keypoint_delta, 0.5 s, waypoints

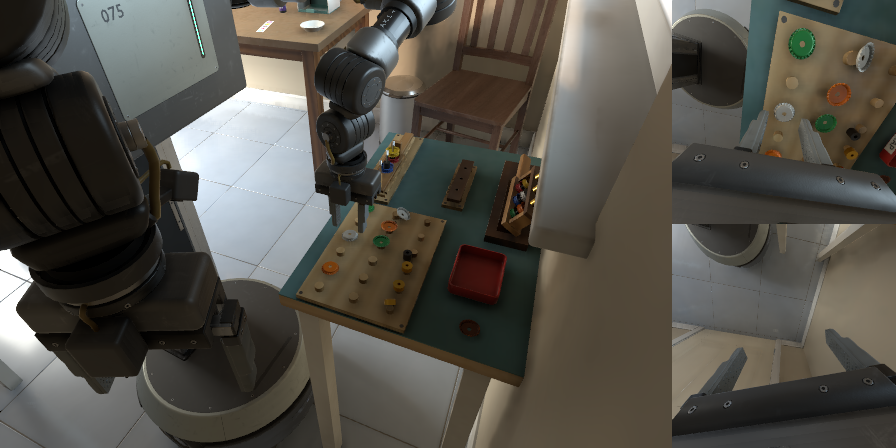R -150 316 178, 0 100 0, 100 0 -1, 110. L -2 545 618, 0 100 0, 91 0 -41, 43. Camera 588, -3 66 75, 100 5 0

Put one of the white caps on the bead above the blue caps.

R500500500 L500527500
